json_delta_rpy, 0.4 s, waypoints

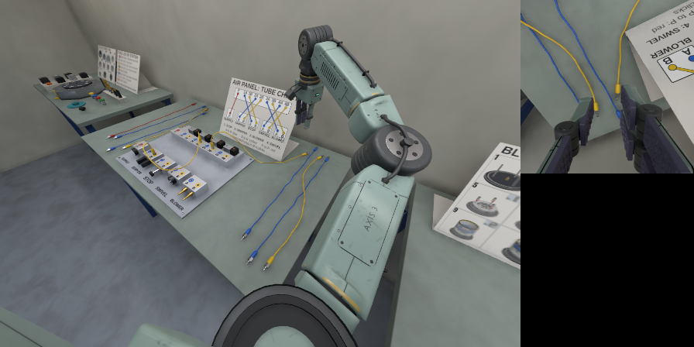R 864 48 1040, 14 -4 -99, 70 71 7, 26. Base. Camera 234 25 1354, 69 21 -69, 30 -95 0

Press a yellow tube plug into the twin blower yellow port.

{"arm": {"position": {"x": 73.0, "y": -15.0, "z": -139.1}, "rotation": {"roll": 1.4, "pitch": 3.0, "yaw": -1.4}}, "base": {"forward": 0.0, "left": 0.1, "turn_left": 0.0}}
